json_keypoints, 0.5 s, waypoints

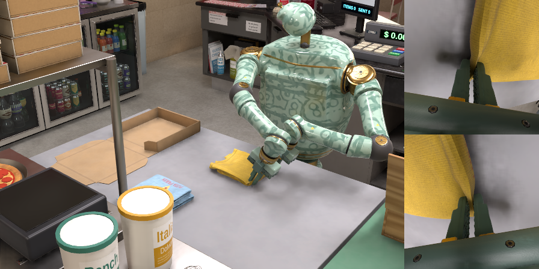R 506 28 870, -2 -43 -90, 8 90 -44, 8. L 374 35 870, -3 -42 -91, -7 -91 42, 7. Base. Camera 1885 805 1810, -73 -53 -43, -59 81 -1
{"right": {"points": [508.4, 80.1, 978.5, 504.5, 15.2, 876.6, 506.7, 40.5, 864.4]}, "left": {"points": [378.2, 85.4, 979.4, 373.2, 22.9, 876.1, 374.9, 47.6, 864.7]}, "base": [0.0, 0.0, 0.000]}

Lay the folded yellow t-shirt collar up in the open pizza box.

{"right": {"points": [508.3, 76.9, 985.7, 504.6, 14.3, 882.6, 506.6, 36.9, 871.9]}, "left": {"points": [379.2, 83.6, 985.8, 373.8, 22.8, 881.7, 375.4, 46.1, 871.2]}, "base": [0.0, 0.2, 0.001]}
